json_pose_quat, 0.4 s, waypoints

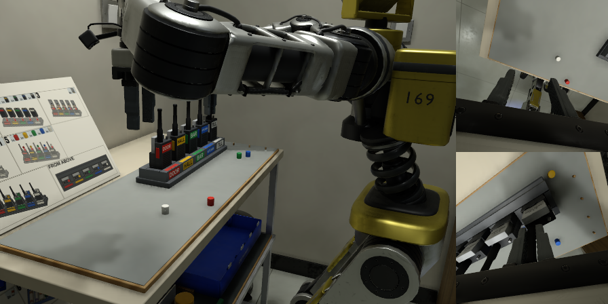R 562 -208 954, 0 0 -100, -14 -99 0, 14. L 350 336 1039, 0 0 -100, 33 -94 0, 54. Base. Camera -120 833 1180, 48 -83 -28, -86 -51 4
{"right": {"position": [0.562, -0.208, 0.954], "rotation": [0.000, 0.998, -0.068, -0.001], "gripper": 0.014}, "left": {"position": [0.350, 0.336, 1.039], "rotation": [0.002, 0.986, 0.169, 0.001], "gripper": 0.054}, "base": [0.000, 0.000, 0.000]}

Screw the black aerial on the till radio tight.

{"right": {"position": [0.563, -0.208, 0.954], "rotation": [0.001, 0.851, -0.525, -0.001], "gripper": 0.010}, "left": {"rotation": [0.001, 0.986, 0.168, 0.001]}}
